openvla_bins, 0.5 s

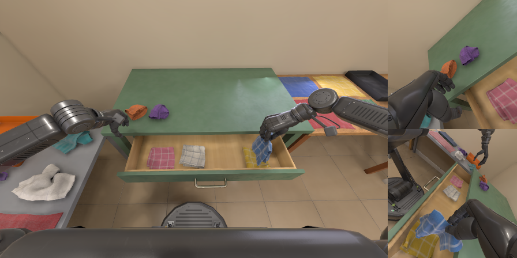R 318 42 583, 0 60 80, -100 1 -1, 0, tips 17 38 126, 22 53 126, 4 52 127, -12 47 122, -28 49 109. L -301 2 574, 0 60 80, 0 80 -60, 46, tips 15 -16 124, 21 -78 126, 4 -77 125, -12 -78 122, -28 -80 109. Base. Head 0 52. Camera 1417, 0 -60 -80

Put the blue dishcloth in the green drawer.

122 136 145 128 128 128 0 128 128 128 128 128 128 128 128 128 128 128 128 128 128 128 128 128 128 128 128 128 122 128 128 128 128 128 128 128 128 128 128 128 128 128 128 128 128 128 128 128 128
